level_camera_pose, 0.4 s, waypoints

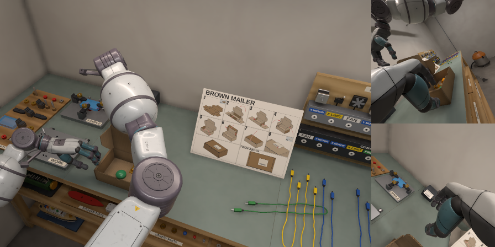R -227 719 923, 0 100 -1, 11 1 99, 56, tips 21 20 154, 30 97 155, 6 96 155. L -356 927 762, 58 82 2, -82 58 -2, 40, tips 21 -28 153, 30 -88 154, 6 -89 155. Base. Camera 1009, 2 68 74, 100 -3 0
R443680481500600499511501599056t500500500i500500500m500500500 L411732440558582502418558498040t500500500i500500500m500500500 B500500500

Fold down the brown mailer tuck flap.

R443680481501600500511500599056 L411733440558582502418558498040m500501499
